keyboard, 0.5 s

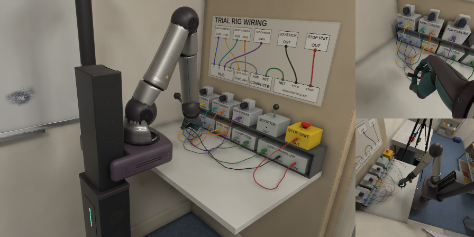R 58 544 1264, -38 86 35, 68 0 73, 0, tips 18 36 106, 19 56 108, 6 45 62, -10 43 55, -22 42 50. Base. Camera 683, 1 36 93, 100 -4 0

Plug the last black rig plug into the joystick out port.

> d49 r5 s16 e20 x1 thumb 0 1 0 index 0 -1 -1 little 1 -1 0
